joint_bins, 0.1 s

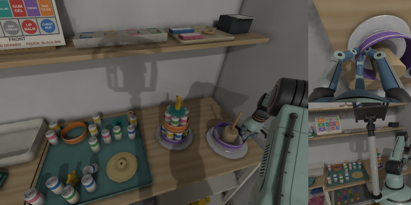R joints 55 48 78 11 51 -112, 337 -486 70, 3 3 -100, 64 77 5, 0, tips 0 -8 147, 6 4 146, -6 5 147. Torso joints 287. Base. Camera 51 178 730, 72 -29 -63, -37 -93 0

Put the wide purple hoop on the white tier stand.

125 127 130 123 125 134 2 128 128 128 128 128 128 128 128 128 128 128 128 128
